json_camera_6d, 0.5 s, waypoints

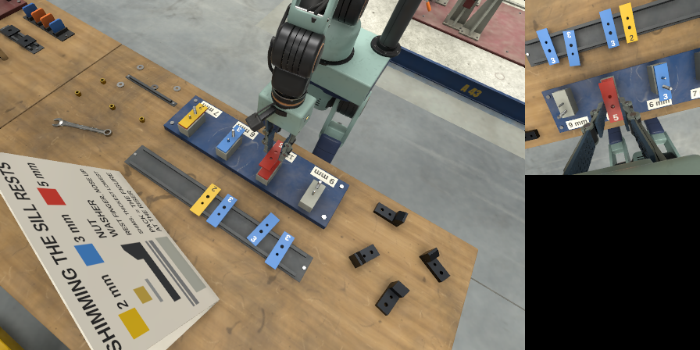R 33 -63 685, -8 46 88, -83 -52 20, 29. Base. Camera 689, 8 -46 -88
{"arm": {"position": [0.033, -0.063, 0.685], "rotation": [-0.548, 0.721, -0.424, -0.833, -0.517, 0.198], "gripper": 0.029}, "base": [0.000, 0.000, 0.000]}

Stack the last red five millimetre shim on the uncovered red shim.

{"arm": {"position": [0.032, -0.057, 0.695], "rotation": [-0.548, 0.721, -0.424, -0.833, -0.517, 0.198], "gripper": 0.024}, "base": [0.000, 0.000, 0.000]}
